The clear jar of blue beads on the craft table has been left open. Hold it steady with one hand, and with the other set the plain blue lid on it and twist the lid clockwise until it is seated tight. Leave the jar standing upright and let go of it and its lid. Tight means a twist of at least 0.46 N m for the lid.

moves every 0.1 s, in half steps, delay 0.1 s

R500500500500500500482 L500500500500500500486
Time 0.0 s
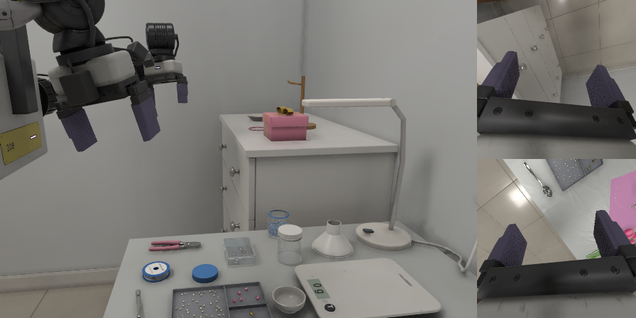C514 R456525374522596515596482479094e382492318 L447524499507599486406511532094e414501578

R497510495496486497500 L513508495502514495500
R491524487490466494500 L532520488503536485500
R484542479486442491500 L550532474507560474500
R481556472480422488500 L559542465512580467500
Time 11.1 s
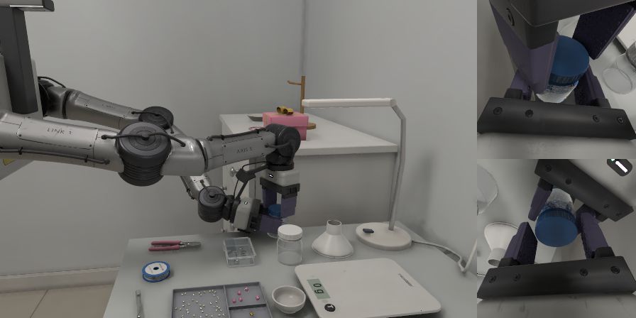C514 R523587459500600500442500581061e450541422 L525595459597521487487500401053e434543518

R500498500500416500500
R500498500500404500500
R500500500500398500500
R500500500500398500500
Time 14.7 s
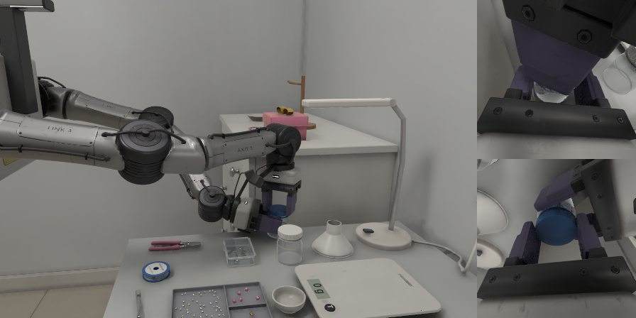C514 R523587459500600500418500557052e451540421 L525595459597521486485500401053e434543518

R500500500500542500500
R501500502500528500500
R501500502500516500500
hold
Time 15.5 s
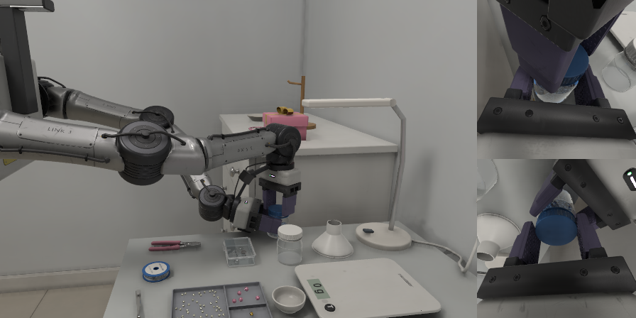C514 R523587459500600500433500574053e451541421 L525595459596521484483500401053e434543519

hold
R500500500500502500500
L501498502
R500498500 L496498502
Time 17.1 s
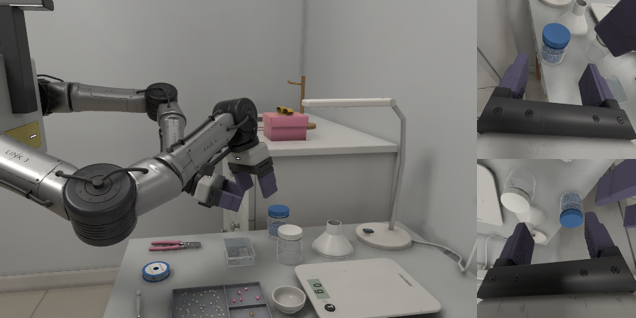C514 R509569442530595510437512577071e445552379 L500580462594531487487500401070e436525536

L500500500
hold
hold
hold
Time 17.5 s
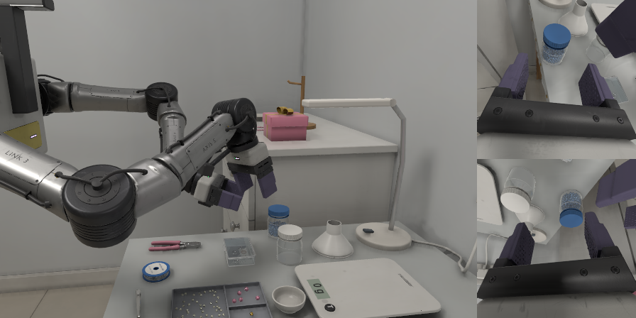C514 R509569442529595510437511577071e445552380 L500580462594531487487500401070e436525536

hold
hold
hold
hold
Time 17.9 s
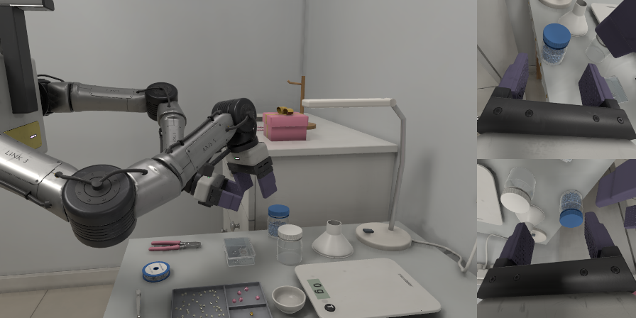C514 R509569443529595510437511577071e445552380 L500580462594531487487500401070e436526536

hold
hold
hold
hold
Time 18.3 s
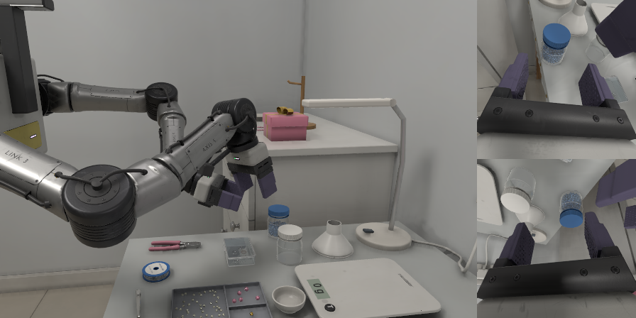C514 R509569443529595510437511577071e445552380 L500580462594531487487500401070e436526536

done
